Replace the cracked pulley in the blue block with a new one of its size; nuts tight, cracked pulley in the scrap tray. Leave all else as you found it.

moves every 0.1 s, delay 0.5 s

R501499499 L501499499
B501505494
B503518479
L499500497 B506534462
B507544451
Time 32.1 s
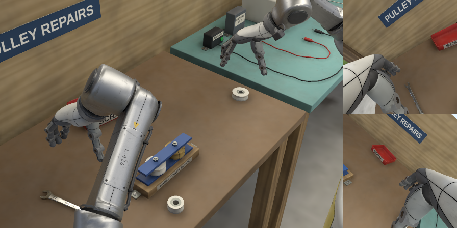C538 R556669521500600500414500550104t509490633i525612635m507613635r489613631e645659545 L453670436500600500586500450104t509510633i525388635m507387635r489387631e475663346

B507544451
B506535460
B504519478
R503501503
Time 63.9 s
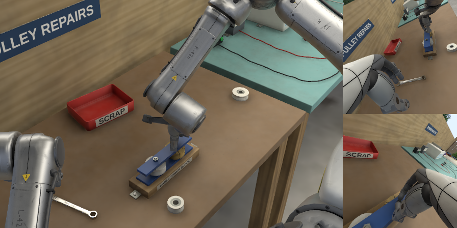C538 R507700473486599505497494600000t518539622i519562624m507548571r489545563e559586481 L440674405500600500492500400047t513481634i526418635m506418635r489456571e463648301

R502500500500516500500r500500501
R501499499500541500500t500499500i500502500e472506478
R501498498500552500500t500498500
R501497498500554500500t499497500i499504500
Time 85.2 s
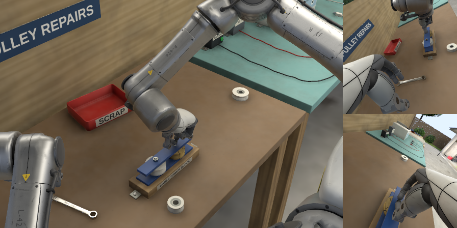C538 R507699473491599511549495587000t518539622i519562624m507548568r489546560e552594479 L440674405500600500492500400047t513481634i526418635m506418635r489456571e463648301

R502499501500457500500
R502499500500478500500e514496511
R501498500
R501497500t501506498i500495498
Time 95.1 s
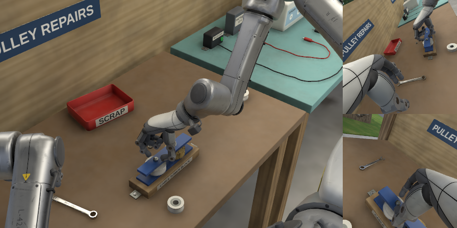C538 R494700458491599489405495532012t516531622i518571624m507547580r489544572e573594502 L440674405500600500492500400047t513481634i526418635m506418635r489456571e463648301

hold
Rt501505500i501494499
Rt501505500i500494499
Ri500495500
Rt500501500i500499500
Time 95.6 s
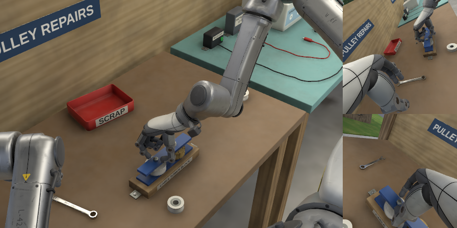C538 R494701458491599489405495532010t517532622i518569624m507547580r489544572e573595502 L440674405500600500492500400047t513481634i526418635m506418635r489456571e463648301

Rt500502499i500498498m500500499r500500499
R502500501500497500500t500504499i501496498m500500497r500500497
R501500501500479500500m500500496e511506511
R501499501500459500500t500505499i501495498r500500497
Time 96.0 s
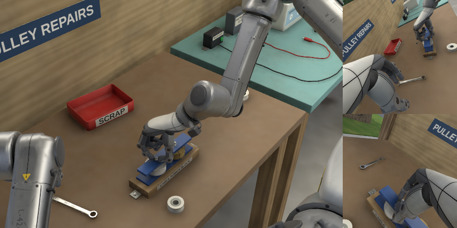C538 R494701458491599489405495532000t518538622i519562624m507547580r489544572e573595502 L440674405500600500492500400047t513481634i526418635m506418635r489456571e463648301

R501500502500448500500t501506498i501494498m500500497r500500497
R500500502500446500500t501507497i501493497m500500497r500500497
R500500501499446500500t501507497m500500497r500500497
R500500501499446500500t501508497m500500497r500500497e482527500
R500500501500446500500
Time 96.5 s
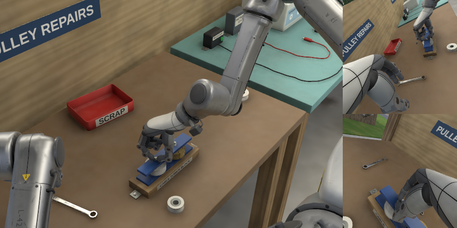C538 R494701458493599488401495512000t518539622i519562623m507547577r489544569e577597506 L440674405500600500492500400047t513481634i526418635m506418635r489456571e463648301

R500500501500446500500t501508497m500500497r500501497
R499500500500446500500
R500500500500446500500t501507497m500501497
R500501499500446500500r500501499e452521459
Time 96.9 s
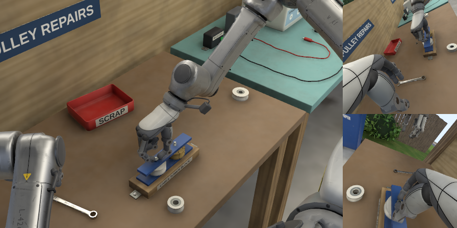C538 R494701458504599486421495439000t518538622i519562623m507547573r489544565e576605509 L440674405500600500492500400047t513481634i526418635m506418635r489456571e463648301

R500501499501446500500
R500500499501446500500
R500500499501447500500t501507498m500501499r499501499
R501500498501446500500
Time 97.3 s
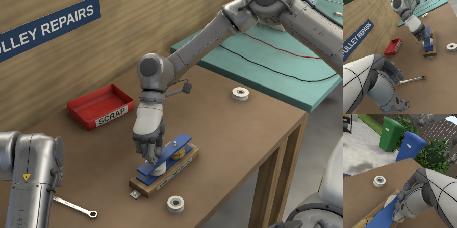C538 R494701458512599493488494401000t518539622i519562623m507547570r489545562e560614500 L440674405500600500492500400047t513481634i526418635m506418635r489456571e463648301

R501501498501446500500
R502501498501446500500e482490460
R502500498501446500500
R502500498501446500500
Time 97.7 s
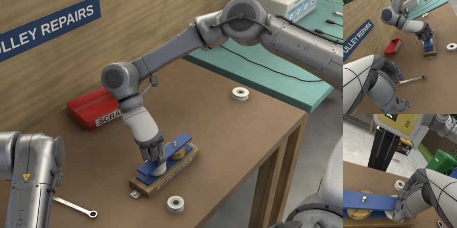C538 R494701458514599503561494421000t518539622i519562623m507548568r489546561e545620483 L440674405500600500492500400047t513481634i526418635m506418635r489456571e463648301

R503500498501446500500
R503500499501445500500e503477490
R503500499501445500500
R503500499500446500500
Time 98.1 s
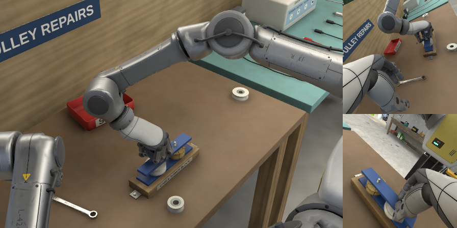C538 R494701458507599512599495487000t518539622i519562623m507549567r488546560e538614468 L440674405500600500492500400047t513481634i526418635m506418635r489456571e463648301

R503500500500446500500
R503500500500446499500
R503500500500446499500
R503500500500446500500e519477513
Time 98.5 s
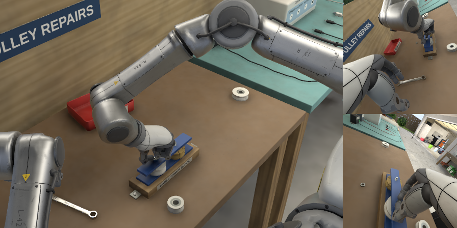C538 R494701458496599514579495561001t518538622i519562623m507549567r488546560e540603464 L440674405500600500492500400047t513481634i526418635m506418635r489456571e463648301

R503500501500446500500
R502500501500446500500
R503500501500449500500t501506498i501495498e525490529
R503500501500465500500t500502499i500499499
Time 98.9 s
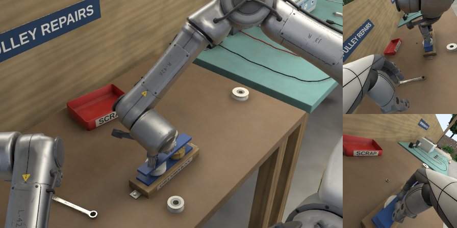C538 R494701458487599507513495599001t518538622i519562623m507549567r488546560e546591466 L440674405500600500492500400047t513481634i526418635m506418635r489456571e463648301

Rt500499500i500501500
R502499499500515500500
R501498498500540500500t500499500i500502500
R501498497500552500500t500498500i500502500m500500501r500499501e472513469
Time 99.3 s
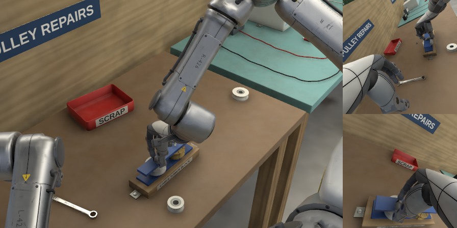C538 R494701458486599496440495580001t518538623i519561623m507549567r488546560e557583476 L440674405500600500492500400047t513481634i526418635m506418635r489456571e463648301

R501498497500554500500t499495500i499506501m500499506r500498505
R501498498500554500500t499493500i499508501m500498508r501499506
R501498499500554500500t499495500m500498508r501499506
R501499499500554500500i499503500m500500506r500499506
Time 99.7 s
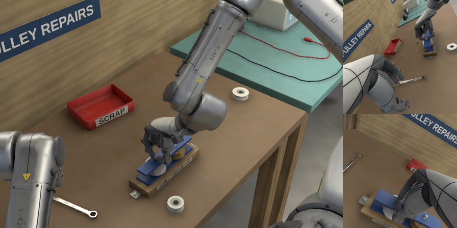C538 R494700459486599495437495577002t518538622i519562623m507549567r488546560e555584474 L440674405500600500492500400047t513481634i526418635m506418635r489456571e463648301

R500500499500553500500m500500504e481533491
R500500499500553500500
R500499499499554500500m500500502r500500501
R500500500499553500500
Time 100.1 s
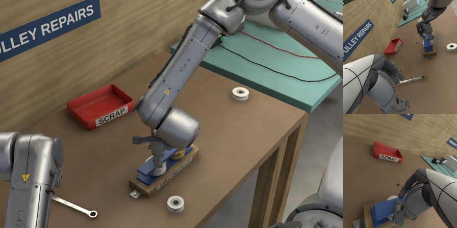C538 R494700458487599507510495599010t517532622i518570624m507547574r489545565e545592465 L440674405500600500492500400047t513481634i526418635m506418635r489456571e463648301

R500500501500553500500
R501500501500553500500
R501500501500553501500e503528521
R501500501499554501500
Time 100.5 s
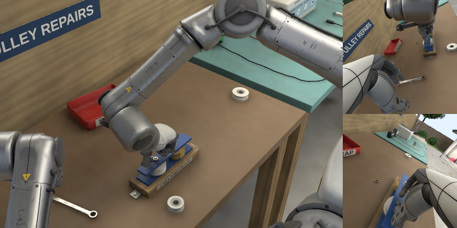C538 R494699458495599514577494564012t516530622i518571624m507547579r489544570e539605464 L440674405500600500492500400047t513481634i526418635m506418635r489456571e463648301

R501499502499554501500
R501500503499554501500
R502500502499554500500e524501539
R502499502499554500500
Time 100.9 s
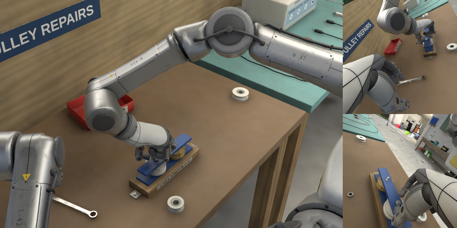C538 R494700458507599514599494491012t516530622i518571624m507547580r489544571e539618471 L440674405500600500492500400047t513481634i526418635m506418635r489456571e463648301

R502499502500554501500
R503499501499554501500
R503498501499554502500
R503499501499554502500
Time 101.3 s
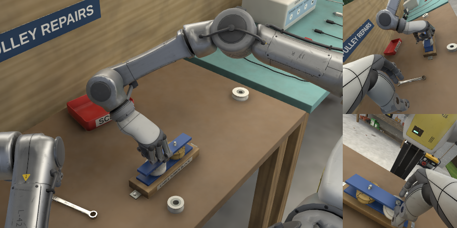C538 R494700458514599505564495424012t516530622i518571624m507547580r489544571e547621487 L440674405500600500492500400047t513481634i526418635m506418635r489456571e463648301

R503499501499554502500
R503500500500554501500
R503500500500554501500
R502500499500554502500
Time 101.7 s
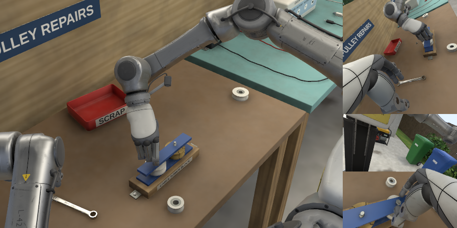C538 R494700458514599494492495400013t516530622i518571624m507547580r489544571e564614504 L440674405500600500492500400047t513481634i526418635m506418635r489456571e463648300

R503500499500550502500
R503500500501532501500
R503499501501513501500
R502499501
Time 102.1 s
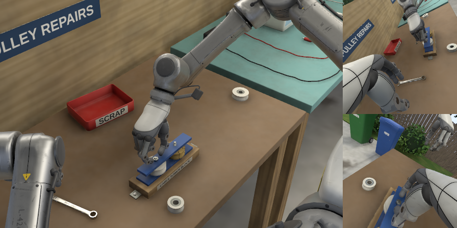C538 R494700458506599487424496435013t516530622i518571624m507547580r489544571e578605510 L440674405500600500492500400047t513481634i526418635m506418635r489456571e463648300

hold
Rt500502500i500498500
Rt501505500i501495500
Rt501505500i501495500
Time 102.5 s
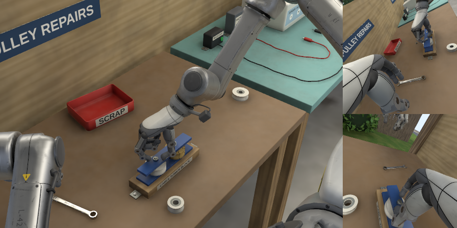C538 R494701458497599486401495487013t516530622i518571624m507547580r489544571e578596506 L440674405500600500492500400047t513481634i526418635m506418635r489456571e463648301

Rt501505500i501494500
Rt501505500i500495500
Rt501505500i500495500
Rt500503499i500497499m499500499
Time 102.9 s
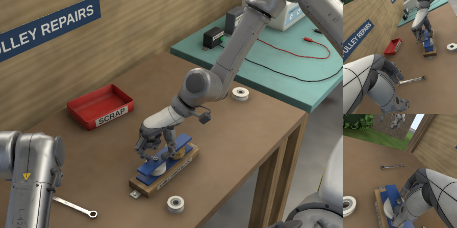C538 R494701458496599486401494488011t517531622i518570624m507547580r489544571e578596506 L440674405500600500492500400047t513481634i526418635m506418635r489456571e463648301

Rt500504498i501495497m500500497r500500498
R501500500500496500500m500500496r500500497
R500500500500477500500t500505499i501494498r500500497
R500500500500456500500t500506499i501494498m500500497r500500497
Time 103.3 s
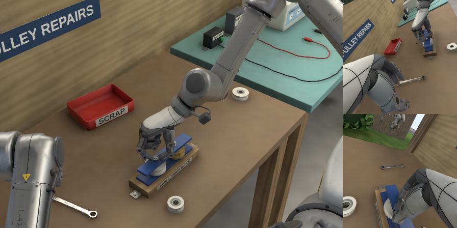C538 R494701458496599486401494488001t518538622i519564624m507547580r489544571e578596506 L440674405500600500492500400047t513481634i526418635m506418635r489456571e463648301

R500500501500445500500t501507498m500500497r500500497
R500501501500443500500t501508497i501494497m500500497r500501497
R500501501500442500500t501508497m500500497r500501497
R500501500500442500500
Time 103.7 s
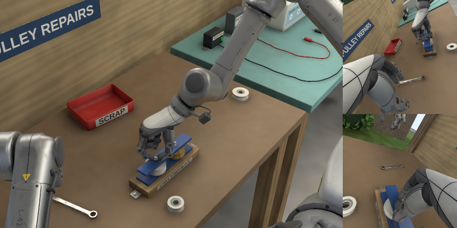C538 R494701458497599486402495482000t518539622i519562623m507547577r489544568e579599508 L440674405500600500492500400047t513481634i526418635m506418635r489456571e463648301

R500501500500443499500t501508497m500500497r500501497e450525467
R500501499500443499500
R500501499500443499500m500501497r500501498
R500501498501442500500
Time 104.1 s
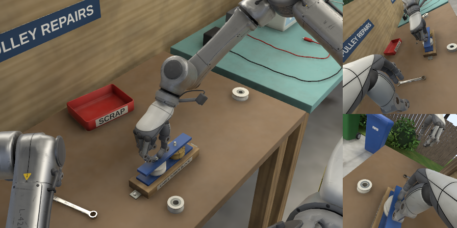C538 R494700458508599488443495418000t518539622i519562623m507547573r489544565e572612509 L440674405500600500492500400047t513481634i526418635m506418635r489456571e463648301

R501501498501442500500e460511448
R502500498501443500500
R502500498501443499500
R502500498501442500500
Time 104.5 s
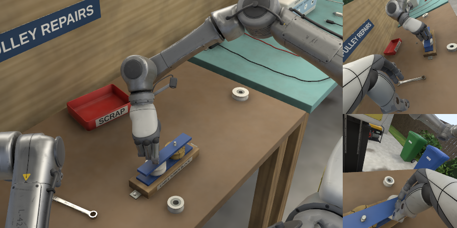C538 R494700458514599497523494403000t518540622i519563623m507547570r489546561e553621495 L440674405500600500492500400047t513481634i526418635m506418635r489456571e463648301

R503500498501442500500e488478465
R503500499501442500500
R503500499501442500500
R503500499501442500500
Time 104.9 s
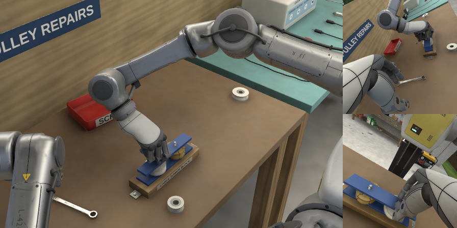C538 R494700458511599508587495451000t518540622i519563623m507548568r489546561e540621476 L440674405500600500492500400047t513481634i526418635m506418635r489456571e463648301

R503500500501443499500
R503500500500443499500e511468496
R503500501500443499500
R503500501500443500500
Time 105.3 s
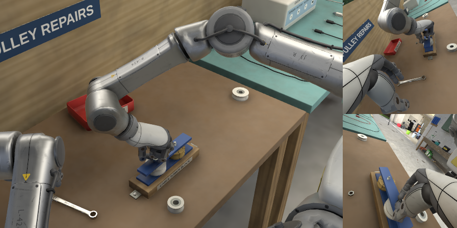C538 R494700458500599514594495532000t518539622i519562623m507548568r489546561e538609466 L440674405500600500492500400047t513481634i526418635m506418635r489456571e463648301

R503500501500443500500
R502500502500443500500e524478520
R502500502500443499500
R502500501500446499500t501506498i501495499
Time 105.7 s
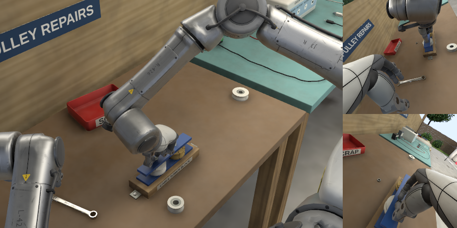C538 R494700458490599510539495592000t518539622i519562623m507548568r489546561e544594464 L440674405500600500492500400047t513481634i526418635m506418635r489456571e463648301

R502500501500463500500t500502499i500499499e518494523
Rt500499500i500501500
R502500500500516500500
R501498498500540500500t500499500i500502500
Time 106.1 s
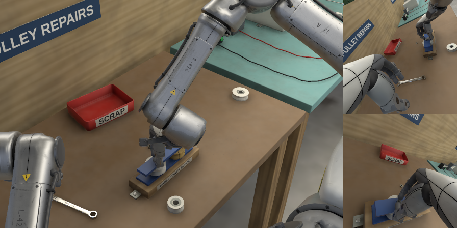C538 R494700458485599499458494591000t518539622i519562623m507548568r489546561e554584473 L440674405500600500492500400047t513481634i526418635m506418635r489456571e463648301

R501497498500552500500t500499500i500502500e473513470
R501498498500554500500t499497500i499504500m500500501r500500501
R502498498500554500500t499493500i499507500m500499506r500498505
R502498499500554500500m500498508r500499506
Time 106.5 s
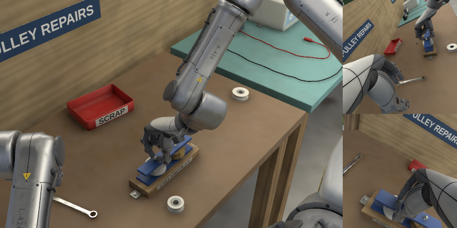C538 R494700458487599494426495567001t518538622i519562623m507548568r489546561e557583477 L440674405500600500492500400047t513481634i526418635m506418635r489456571e463648301

R501499499500555500500m500499508r500499506
R500500499500555500500m499500505r500499505e481534491
R500500499499554500500m499501503r500499504
R500499499499554500500m500501502
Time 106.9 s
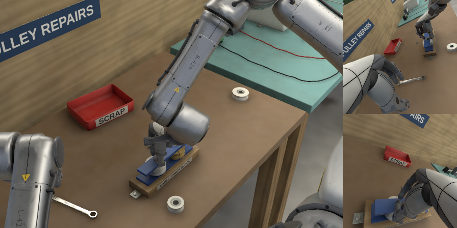C538 R494700458486599504490495599005t517536622i518566623m507548569r489546561e547589467 L440674405500600500492500400047t513481634i526418635m506418635r489456571e463648301

R500500500499554500500
R500500501500553500500
R501500501500553500500
R501500501499554500500e503528521
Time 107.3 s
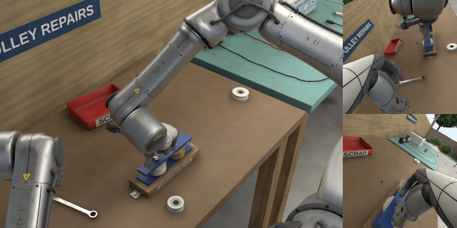C538 R494699458493599513564494577012t516531622i518571623m507546578r489544569e540602464 L440674405500600500492500400047t513481634i526418635m506418635r489456571e463648301

R501500502499554500500
R501499502500554501500
R502500502500554501500
R502499502499554501500
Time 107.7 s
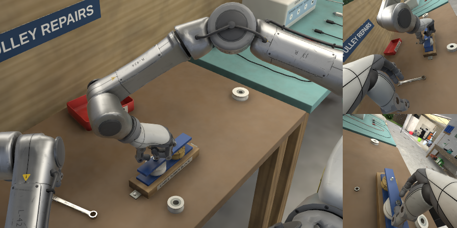C538 R494699458504599515599494510012t516530622i518571623m507547580r489544571e538616469 L440674405500600500492500400047t513481634i526418635m506418635r489456571e463648301

R502499502499554501500e533496544
R502499502499555501500
R502498501499555501500e542487541
R503498501499554501500
